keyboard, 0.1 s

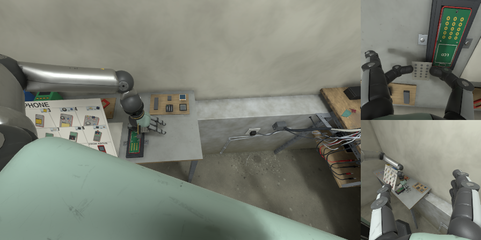R 387 199 167, -71 15 68, 69 -2 72, 126, tips 0 -75 145, 23 74 147, 0 74 147, -23 74 147. L -172 706 353, 2 100 1, -100 3 -5, 31, tips 0 26 129, 23 -93 137, 0 -22 130, -23 -93 137. Base. Head 19 60. Camera 753, 0 87 50, 100 0 0

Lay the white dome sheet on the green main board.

L> a12 f2 s21 x15
